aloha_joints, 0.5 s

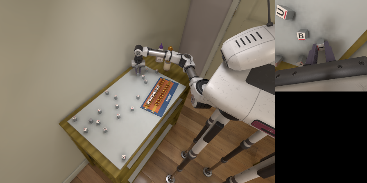R joints 53 89 -84 85 89 -96 -100, 807 -103 52, 0 0 -100, 74 67 0, 19. Torso joints 690. Base. Camera 191 680 967, 40 -51 -76, -78 -63 1
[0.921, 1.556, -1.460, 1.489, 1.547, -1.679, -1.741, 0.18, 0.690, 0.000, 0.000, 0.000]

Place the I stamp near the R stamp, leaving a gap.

[1.093, 1.621, -1.393, 1.750, 1.650, -1.736, -1.462, 0.00, 0.688, 0.000, 0.000, 0.000]
